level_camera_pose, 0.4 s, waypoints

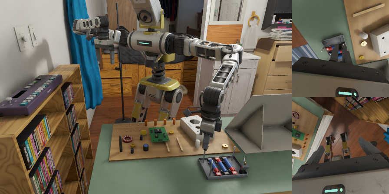R -235 242 1084, 0 100 0, -78 0 63, 110. L 234 470 609, 0 100 0, 42 0 91, 13. Base. Camera 569, 0 40 92, 100 0 0
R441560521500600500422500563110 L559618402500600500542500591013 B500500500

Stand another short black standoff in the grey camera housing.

L559626402500600500542500591008
